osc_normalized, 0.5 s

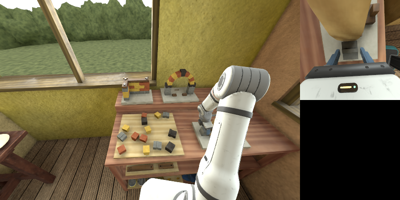R 534 -189 84, 5 -33 -94, -99 -16 0, 65. Base. Head 8 39. Camera 9 161 753, 77 10 -63, 13 -99 0

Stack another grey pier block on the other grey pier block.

[0.200, 0.433, 0.280, 0.265, -0.001, -0.066, -0.18, 0.000, 0.000, 0.000, 0.000, 0.000]
